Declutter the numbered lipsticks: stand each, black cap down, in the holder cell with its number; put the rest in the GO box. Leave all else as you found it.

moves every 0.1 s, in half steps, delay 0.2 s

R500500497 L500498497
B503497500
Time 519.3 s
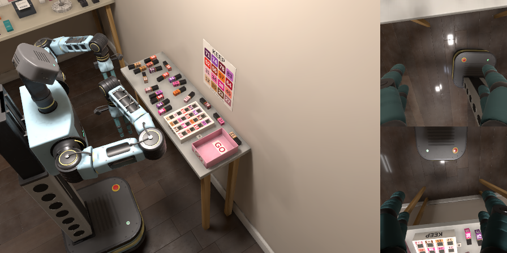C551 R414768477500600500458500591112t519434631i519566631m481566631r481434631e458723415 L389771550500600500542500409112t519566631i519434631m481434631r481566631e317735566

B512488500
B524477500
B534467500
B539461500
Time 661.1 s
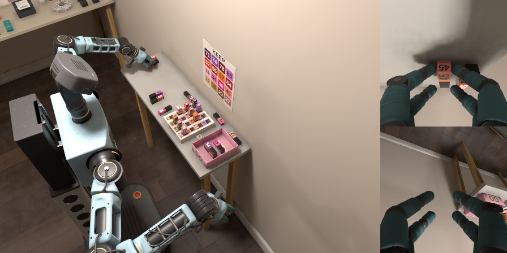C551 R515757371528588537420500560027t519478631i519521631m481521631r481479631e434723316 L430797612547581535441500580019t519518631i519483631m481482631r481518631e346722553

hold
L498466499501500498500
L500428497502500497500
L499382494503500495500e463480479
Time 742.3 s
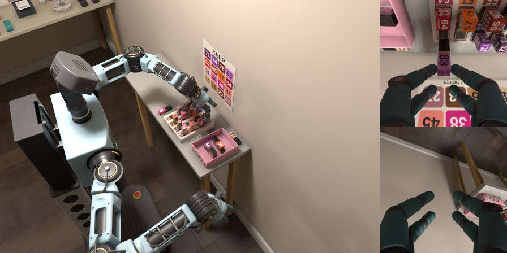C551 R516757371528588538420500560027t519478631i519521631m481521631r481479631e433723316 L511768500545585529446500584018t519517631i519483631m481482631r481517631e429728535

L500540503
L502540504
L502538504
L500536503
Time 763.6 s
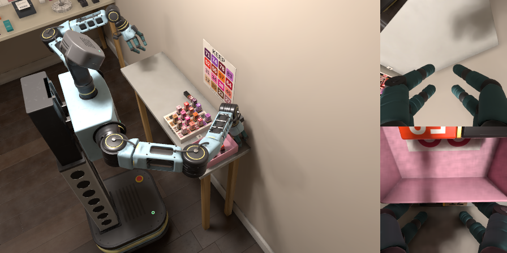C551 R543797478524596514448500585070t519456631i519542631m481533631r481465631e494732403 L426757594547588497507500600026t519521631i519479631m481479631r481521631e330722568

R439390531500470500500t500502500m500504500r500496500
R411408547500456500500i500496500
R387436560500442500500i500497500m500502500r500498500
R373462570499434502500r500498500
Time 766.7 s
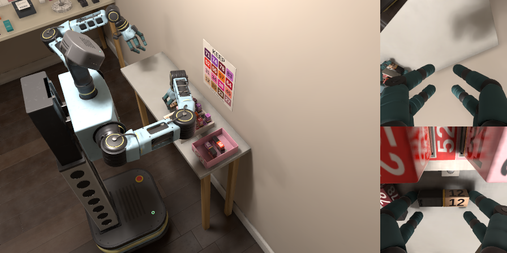C551 R469798535486596524415500448077t519453631i519545631m481541631r481457631e484735446 L426757594547588497507500600026t519521631i519479631m481479631r481521631e330723568

hold
hold
hold
R500488497
R500472497
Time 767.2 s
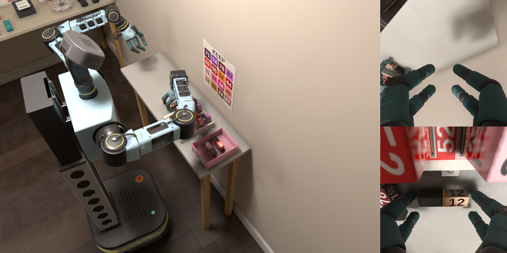C551 R469798535486596524415500448083t519450631i519549631m481549631r481452631e484735446 L426757594547588497507500600026t519521631i519479631m481479631r481521631e330723568

R498458499
R498452499
R498458499
hold
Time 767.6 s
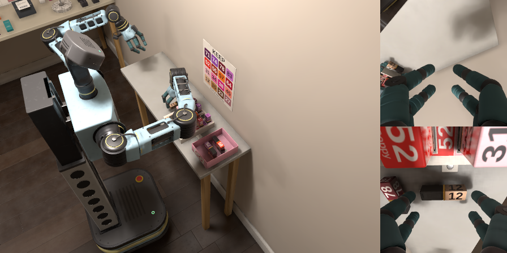C551 R469793535486596524415500448083t519450631i519549631m481549631r481452631e485734446 L426757594547588497507500600026t519521631i519479631m481479631r481521631e330723568

R500488497
hold
hold
hold
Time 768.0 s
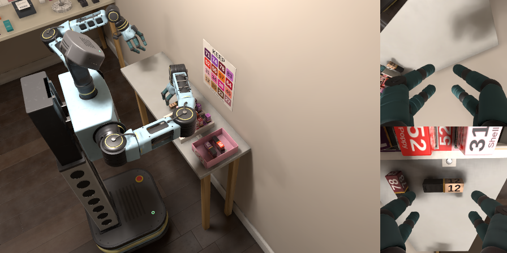C551 R469789535486596524415500448083t519450631i519549631m481549631r481452631e485732446 L426757594547588497507500600026t519521631i519479631m481479631r481521631e330723568

R498480496502514501500t500513500i500488500m500488500r500512500
R498464496506530502500
R496458495510550502500t500512500i500488500m500488500r500511500
R497466493514564505500t500512500i500488500m500488500r500512500
R496478492517570504500t500512500i500488500m500488500r500512500e516480470
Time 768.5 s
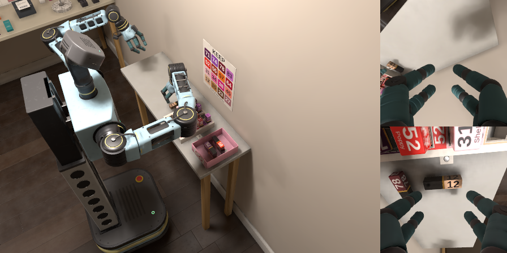C551 R468786535488596527410500457062t519462631i519540631m481540631r481461631e486731445 L426757594547588497507500600026t519521631i519479631m481479631r481521631e330723568

R496488492517574504500t500512500i500488500m500488500r500512500
R496494492518574503500t500505500i500489500m500489500r500510500
R494496491517574500500t500505500i500495500m500495500r500506500
R495498489517574497500t500501500i500499500m500499500r500502500
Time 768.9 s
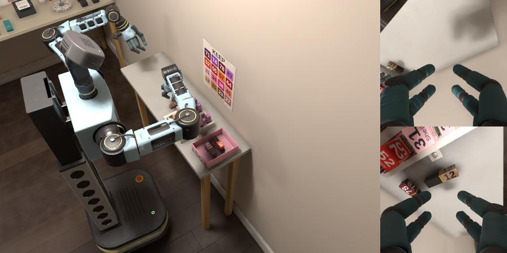C551 R468782535499592538400501496035t519475631i519527631m481527631r481473631e489727440 L426757594547588497507500600026t519521631i519479631m481479631r481521631e330723568

R492500490516574494500t500505499i500494498m500494498r500506498
R491504489516576494500t500501500i500499500m500499500r500501500
R491504489515576493500t500503500i500494499m500494499r500506499
R489508488514576490500t500499501i500500501m500500501r500499501
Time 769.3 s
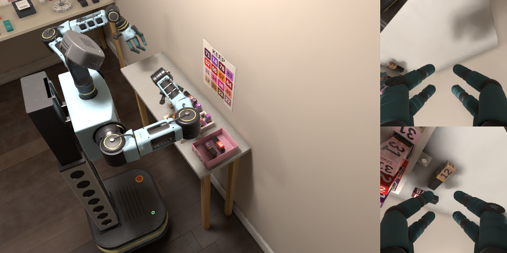C551 R468782534516589543406501534028t519478631i519523631m481523631r481478631e489726440 L426757594547588497507500600026t519521631i519479631m481479631r481521631e330723568

R489512488512574489500r500499500
R490522490512564489500t500499500
R491528491509550491500i500501500m500501500r500499500
R495522494505530493500
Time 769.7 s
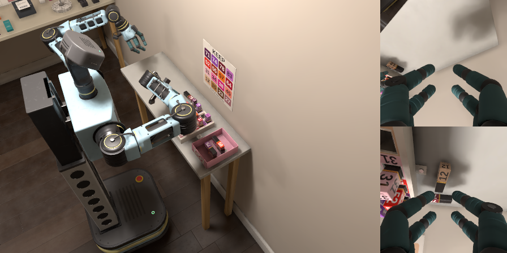C551 R467784532542583537434501575025t519479631i519520631m481520631r481480631e485727446 L426757594547588497507500600026t519521631i519479631m481479631r481521631e330723568

hold
hold
hold
R498520496
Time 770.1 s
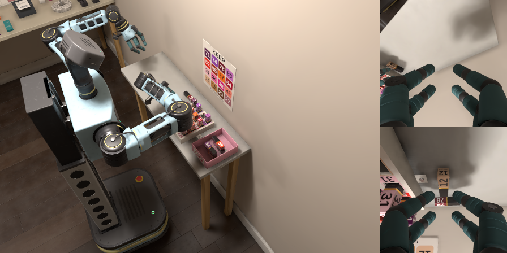C551 R466787531551581531448500585026t519479631i519521631m481521631r481479631e482730452 L426757594547588497507500600026t519521631i519479631m481479631r481521631e330723568

R497540498500498503500
R497554498e496518502
R500552497e496516502
R500536497500498500500e496512502
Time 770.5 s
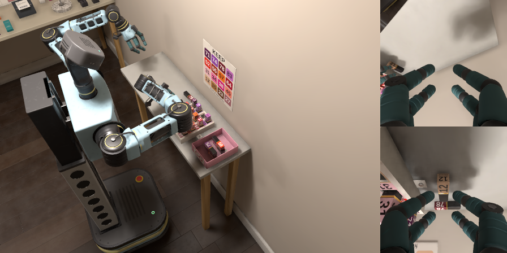C551 R466791531550581531448500585026t519479631i519521631m481521631r481479631e481732452 L426757594547588497507500600026t519521631i519479631m481479631r481521631e330723568

hold
hold
hold
hold
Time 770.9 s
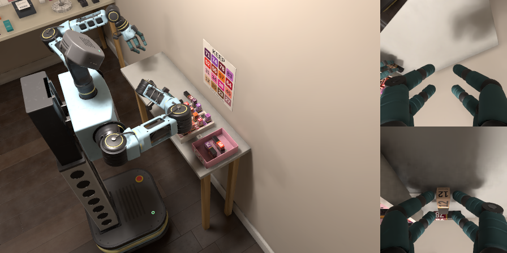C551 R466797531550581531447500585026t519479631i519521631m481521631r481479631e481734452 L426757594547588497507500600026t519521631i519479631m481479631r481521631e330722568

Rt500505500i500495500m500495500r500505500
hold
Rt500505500i500495500m500495500r500505500
Rt500501500i500498500m500498500r500502500
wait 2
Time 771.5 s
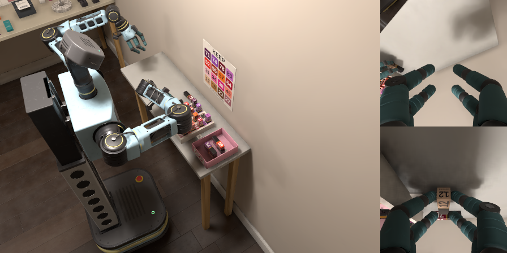C551 R466797531550581531447500585018t519483631i519517631m481516631r481484631e481734452 L426757594547588497507500600026t519521631i519479631m481479631r481521631e330722568

Rt500502499i500497499m500499499r500501499
hold
Rr500501500
hold
hold
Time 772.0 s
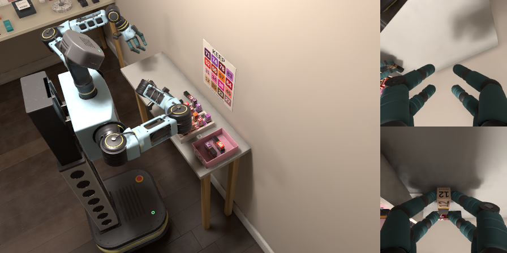C551 R466797531550581531447500585017t519484631i519517631m481515630r481485630e481734452 L426757594547588497507500600026t519521631i519479631m481479631r481521631e330722568

R500466497502500497500
R498430496505500493500
R498394496507500490500
R495378494508496489500
R490378483506480492500
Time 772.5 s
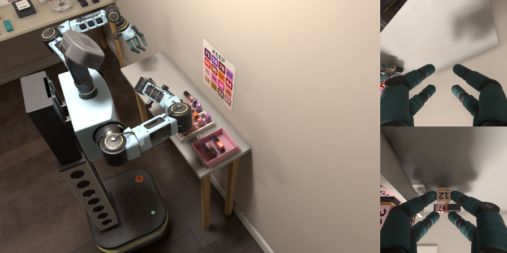C551 R466790531551579532447500585017t519484631i519517631m481515630r481485631e481732452 L426757594547588497507500600026t519521631i519479631m481479631r481521631e330722568

R485392470502458497500
R479426453496438502500e545454419
R476460447493426507500
R479486446487420508500
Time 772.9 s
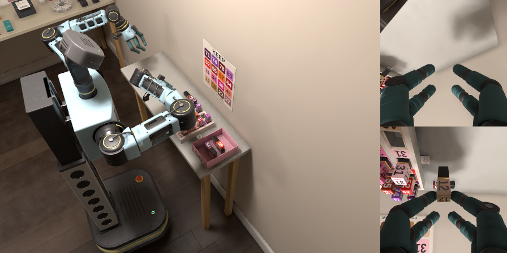C551 R464771528549577542435500576017t519484631i519517631m481515630r481485631e485723447 L426757594547588497507500600026t519521631i519479631m481479631r481521631e330722568

R483498451484416509500
R491504457483416507500
R499506463483416507500
R507506466482416505500
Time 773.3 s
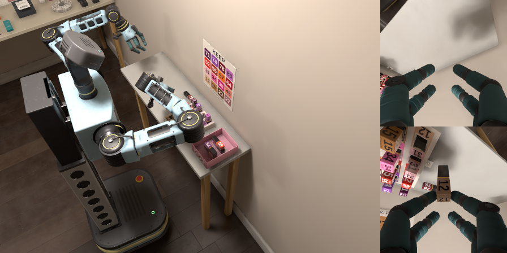C551 R461768521526581552410501544017t519484631i519517631m481515630r481485631e492720431 L426757594547588497507500600026t519521631i519479631m481479631r481521631e330723568

R512506469482416502500
R515506471481416499500
R516506474482418497500
R516506477485426497500
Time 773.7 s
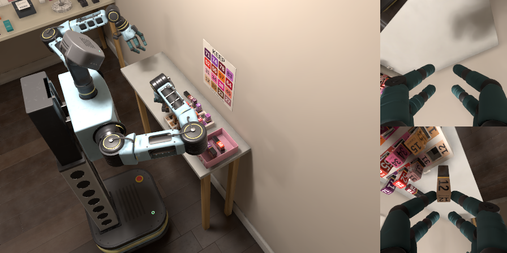C551 R461769514496588548400500490017t519484631i519517631m481515630r481485631e495721419 L426757594547588497507500600026t519521631i519479631m481479631r481521631e330723568

R514504480489440495500
R509502487493462495500
hold
R501500496498494499500
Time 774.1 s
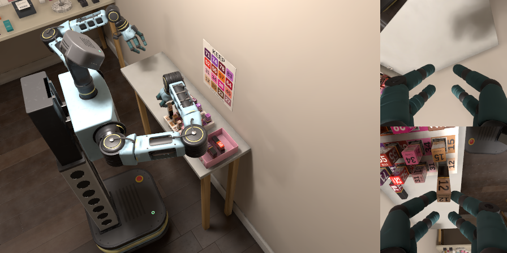C551 R463770510480592535413500451017t519484631i519517631m481515630r481485631e495723417 L426757594547588497507500600026t519521631i519479631m481479631r481521631e330723568

hold
hold
R496506502
R495514504500498500500
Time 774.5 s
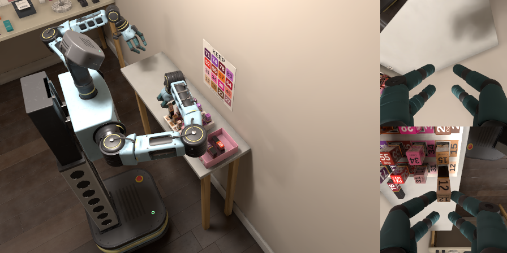C551 R464770510479592533415500447017t519484631i519517631m481515630r481485631e495724418 L426757594547588497507500600026t519521631i519479631m481479631r481521631e330723568

R495524504
R499532502
R501536496505500503500e500516493
R503538492508502506500
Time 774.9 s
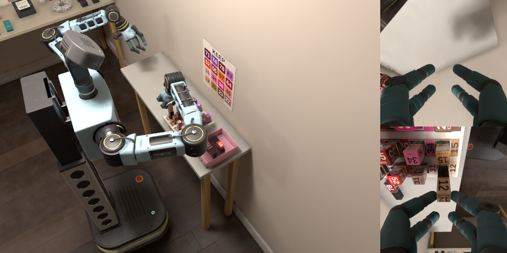C551 R463773511478592533416499446017t519484631i519517631m481515630r481485631e495725419 L426757594547588497507500600026t519521631i519479631m481479631r481521631e330723568

R501538491511502508500
R502536494513500506500
R501524496509500504500
R500512497
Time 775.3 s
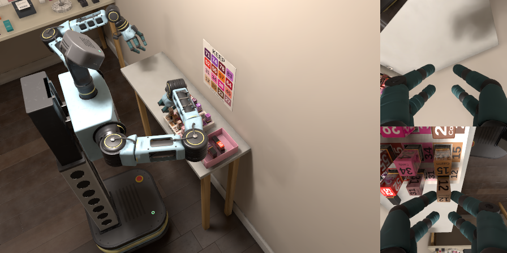C551 R464780510476590537415499447017t519484631i519517631m481515630r481485631e495728416 L426757594547588497507500600026t519521631i519479631m481479631r481521631e330723568

R500502497502500501500
hold
hold
Rt500501500i500498499
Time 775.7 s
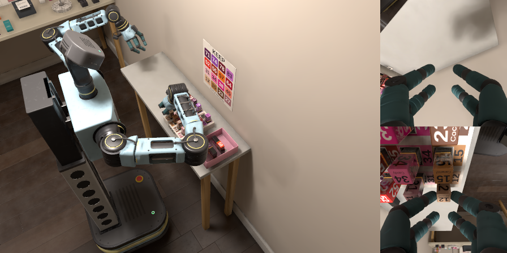C551 R464782510474588539416499446017t519484631i519517631m481515630r481485631e495731414 L426757594547588497507500600026t519521631i519479631m481479631r481521631e330723568

Ri500499500
Rt500499500i500501500m500501500r500499500
Rt500497500i500504500m500504500r500496500
Rt500496500
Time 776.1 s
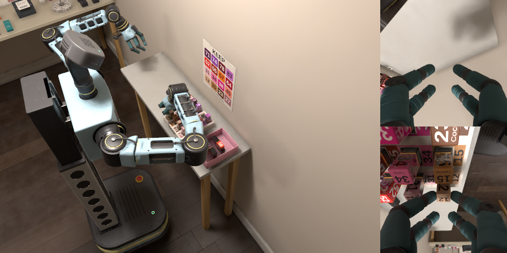C551 R464782510474588539416499446018t519483631i519517631m481515630r481485631e495731414 L426757594547588497507500600026t519521631i519479631m481479631r481521631e330723568

Rr500495500
Rm500503500
Rm500502501
R500494497m500502501
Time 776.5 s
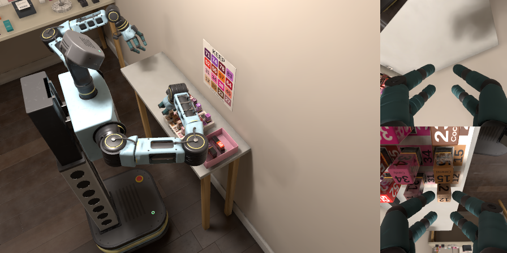C551 R464782510474588539416499446025t519480631i519521631m481518630r481482631e495731414 L426757594547588497507500600026t519521631i519479631m481479631r481521631e330723568

R500470500
R507446507
R528440537502498501500
R551448567502496501500
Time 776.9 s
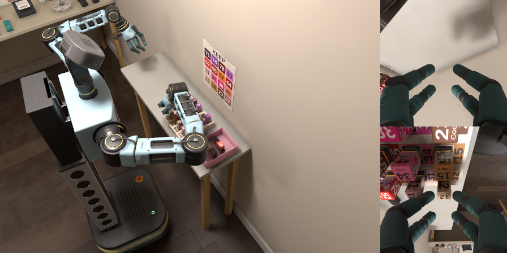C551 R464781510474588539416499446026t519479631i519521631m481521631r481479631e495731414 L426757594547588497507500600026t519521631i519479631m481479631r481521631e330723568

R568468591503496502500
R575484599504496501500e483498591
R575498602504496501500e475498595
R575512599506496499500
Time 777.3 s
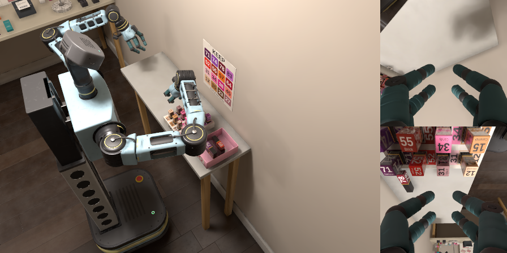C551 R472772522472588539417498445026t519479631i519521631m481521631r481479631e494728422 L426757594547588497507500600026t519521631i519479631m481479631r481521631e330723568

R567538589
R556564573504498498500
R537580545
R518578523
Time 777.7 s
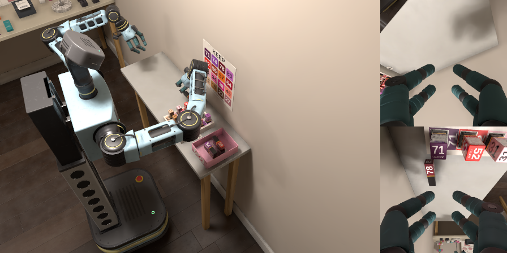C551 R485775539470587540418499442026t519479631i519521631m481521631r481479631e489729439 L426757594547588497507500600026t519521631i519479631m481479631r481521631e330723568

R507554505
hold
hold
hold
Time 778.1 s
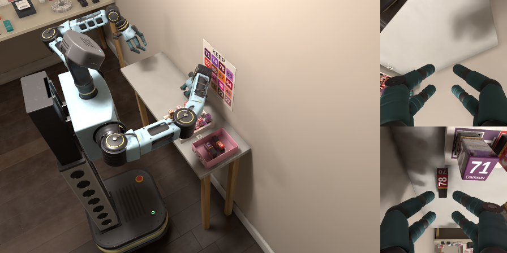C551 R488786543470587540419499442026t519479631i519521631m481521631r481479631e484735447 L426757594547588497507500600026t519521631i519479631m481479631r481521631e330723568

hold
R501520498
R501538498
R501554498
R500552497
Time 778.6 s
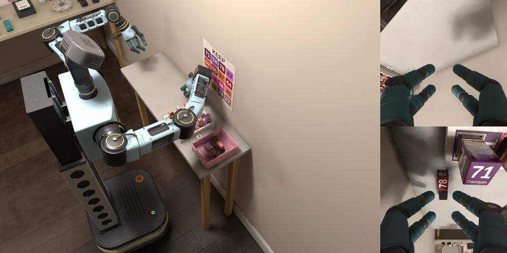C551 R488787543471587541419500442026t519479631i519521631m481521631r481479631e484736446 L426757594547588497507500600026t519521631i519479631m481479631r481521631e330723568

R500536497
hold
hold
hold
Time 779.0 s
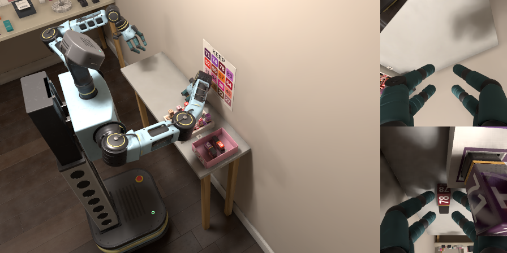C551 R489796543471587541419500442026t519479631i519521631m481521631r481479631e483740447 L426757594547588497507500600026t519521631i519479631m481479631r481521631e330723568

hold
Rt500505500i500495500m500495500r500504500
hold
Rt500505500i500495500m500495500r500504500
Rt500501500m500498500r500501500
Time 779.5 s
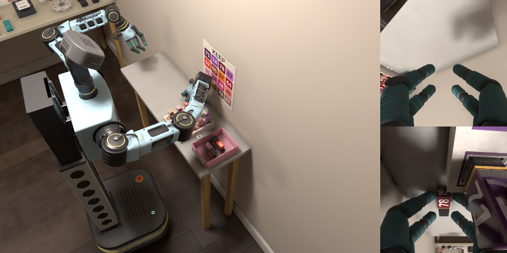C551 R489797543471587541419500442021t519482631i519519631m481519631r481481631e483741448 L426757594547588497507500600026t519521631i519479631m481479631r481521631e330723568

Ri500498499
hold
Rt500501499i500499499
hold
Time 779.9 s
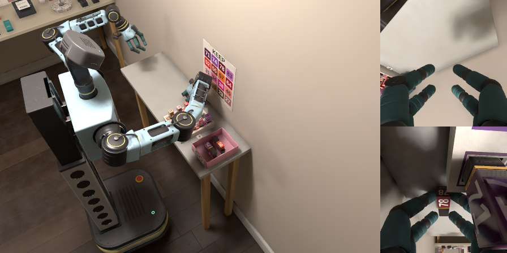C551 R489797543471587541418500442018t519483631i519517631m481516631r481483631e483741448 L426757594547588497507500600026t519521631i519479631m481479631r481521631e330723568

hold
hold
R500468497502500501500e506484499
R500432497505500503500e514468490
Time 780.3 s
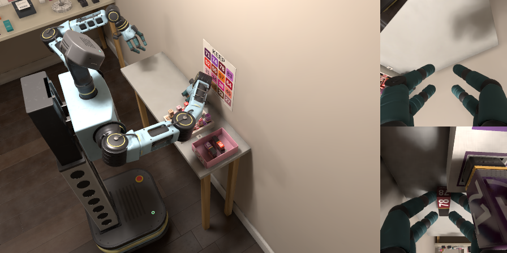C551 R489797543471587541418500442018t519483631i519518631m481516631r481483631e483741448 L426757594547588497507500600026t519521631i519479631m481479631r481521631e330723568

R500394497507500505500e519452484
R500376493508500506500
R502366487508500506500
R508368474507500505500
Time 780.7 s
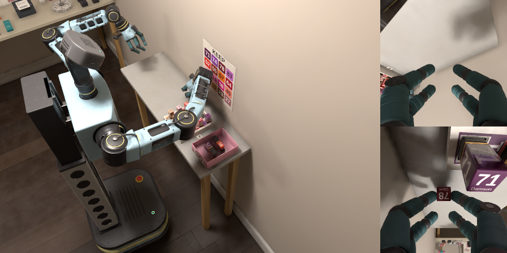C551 R489788543470585543418500442018t519483631i519518631m481516631r481483631e485736446 L426757594547588497507500600026t519521631i519479631m481479631r481521631e330723568

R516378453
R528394429502502501500e531456439
R538420404498504499500e532464420
R545448387494506498500e529472406
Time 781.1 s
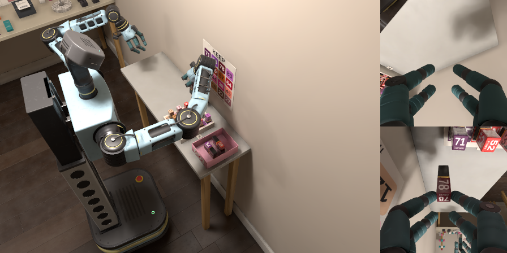C551 R491763539468583546418501443018t519483631i519518631m481516631r481483631e488728440 L426757594547588497507500600026t519521631i519479631m481479631r481521631e330723568

R549482378491506496500
R548508382491506496500
R537540409492504497500
R524556438494502498500
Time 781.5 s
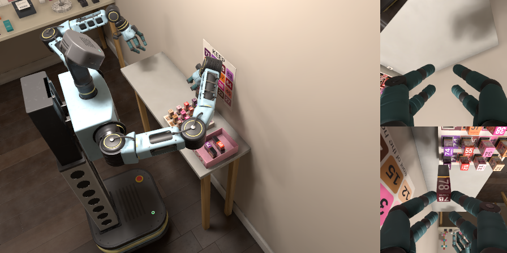C551 R497755523471584545416501445018t519483631i519518631m481516631r481483631e494723425 L426757594547588497507500600026t519521631i519479631m481479631r481521631e330722568

R510548468
hold
R499508494
hold
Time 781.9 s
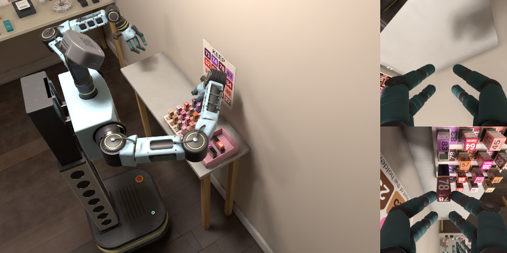C551 R502762511474586543415500447018t519483631i519518631m481516631r481483631e495727414 L426757594547588497507500600026t519521631i519479631m481479631r481521631e330722568

hold
R501516496
R502532497499498502500
R502544497
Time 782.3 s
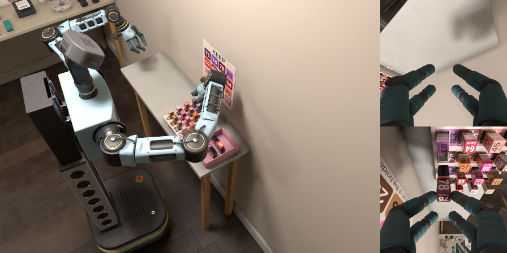C551 R502763510474587542415500447018t519483631i519518631m481516631r481483631e495727414 L426757594547588497507500600026t519521631i519479631m481479631r481521631e330722568

R501544498e499514502
R500542497
R500540497
R496538499
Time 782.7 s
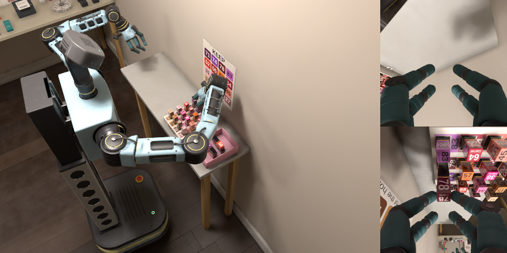C551 R503771510472587542416499446018t519483631i519518631m481516631r481483631e495730414 L426757594547588497507500600026t519521631i519479631m481479631r481521631e330722568

R496540502
R496540502
R497536500
R498524499
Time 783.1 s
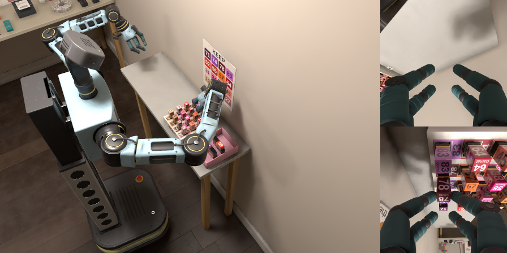C551 R502778511472587542416499446018t519483631i519518631m481516631r481483631e495732414 L426757594547588497507500600026t519521631i519479631m481479631r481521631e330723568

hold
R500502497
hold
hold
